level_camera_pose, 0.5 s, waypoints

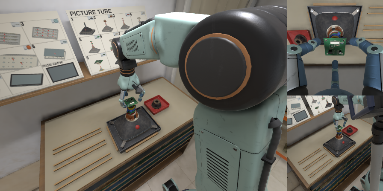R -66 403 421, 0 100 0, -100 0 -3, 76, tips 0 -46 147, 40 23 147, -40 23 147. Base. Camera 662, 0 67 74, 100 0 0
R484601355500600500400500497076t500500500i500500500m500500500 B500500500

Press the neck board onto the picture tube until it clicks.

R483601355500600500400500497044t500515500i486492500m514492500
